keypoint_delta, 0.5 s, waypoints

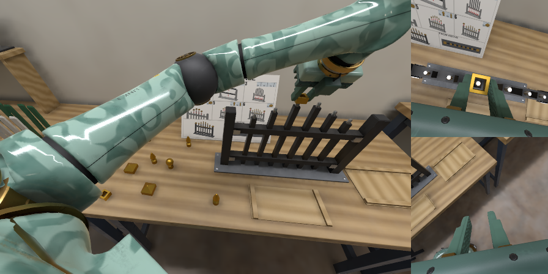R 548 157 -108, 29 86 41, 82 0 -58, 28. L 263 225 395, 5 87 49, 100 0 -9, 28. Base. Head 35 44. Camera 551, 0 69 72, 100 0 0

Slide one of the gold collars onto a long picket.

R500500500 L499523501491500501511500500 B500500500
